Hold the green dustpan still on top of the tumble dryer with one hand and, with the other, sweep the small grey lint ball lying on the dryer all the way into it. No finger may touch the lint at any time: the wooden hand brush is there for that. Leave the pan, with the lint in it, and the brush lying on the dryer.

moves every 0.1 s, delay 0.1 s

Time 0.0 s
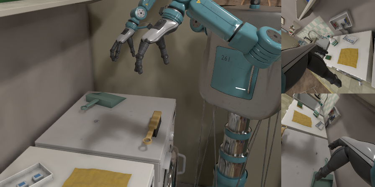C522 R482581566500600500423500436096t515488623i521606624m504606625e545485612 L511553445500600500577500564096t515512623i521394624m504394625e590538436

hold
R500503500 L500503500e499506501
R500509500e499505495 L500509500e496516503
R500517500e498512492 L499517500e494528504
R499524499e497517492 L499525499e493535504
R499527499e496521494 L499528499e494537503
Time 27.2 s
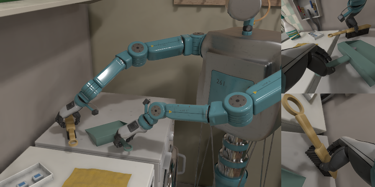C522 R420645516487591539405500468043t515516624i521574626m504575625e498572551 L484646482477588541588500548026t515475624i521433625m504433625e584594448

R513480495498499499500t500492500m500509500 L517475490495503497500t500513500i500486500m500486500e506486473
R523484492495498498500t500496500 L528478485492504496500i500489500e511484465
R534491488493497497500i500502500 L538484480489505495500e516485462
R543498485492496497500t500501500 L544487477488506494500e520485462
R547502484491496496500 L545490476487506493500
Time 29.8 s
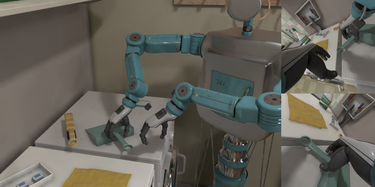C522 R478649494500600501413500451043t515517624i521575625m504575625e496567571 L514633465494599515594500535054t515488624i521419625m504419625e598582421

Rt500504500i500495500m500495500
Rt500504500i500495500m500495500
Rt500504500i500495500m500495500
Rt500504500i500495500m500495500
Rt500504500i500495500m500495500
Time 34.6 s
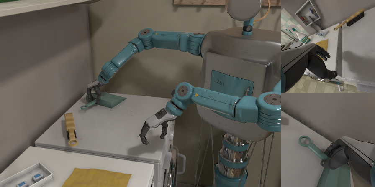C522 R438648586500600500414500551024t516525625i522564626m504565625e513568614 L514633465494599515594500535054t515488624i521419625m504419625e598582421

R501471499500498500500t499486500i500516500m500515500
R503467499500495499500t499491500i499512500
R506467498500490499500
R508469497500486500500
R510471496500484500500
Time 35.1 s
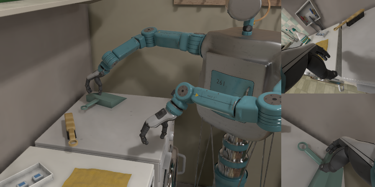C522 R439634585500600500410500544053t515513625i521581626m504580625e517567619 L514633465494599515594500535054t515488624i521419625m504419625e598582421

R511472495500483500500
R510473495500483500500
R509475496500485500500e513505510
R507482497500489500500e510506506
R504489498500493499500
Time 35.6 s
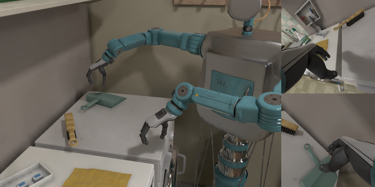C522 R445619583499600500401499514053t515512625i521581626m504581625e526569627 L514633465494599515594500535054t515488624i521419625m504419625e598583421

R502494499499496499500
hold
R500500500500500500500
hold
hold
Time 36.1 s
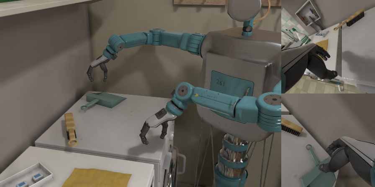C522 R446617583500600500400500509053t515512625i521581626m504581625e527569627 L514633465494599515594500535054t515488624i521419625m504419625e598582421

hold
hold
hold
hold
hold
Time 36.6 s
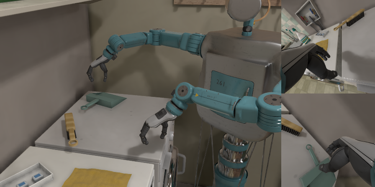C522 R446617583500600500400500509053t515512625i521581626m504581625e527569627 L514633465494599515594500535054t515488624i521419625m504419625e598582421

hold
hold
hold
hold
hold
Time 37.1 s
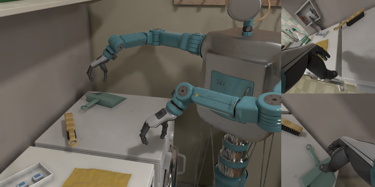C522 R446617583500600500400500509053t515512625i521581626m504581625e527569627 L514633465494599515594500535054t515488624i521419625m504419625e598582421

done
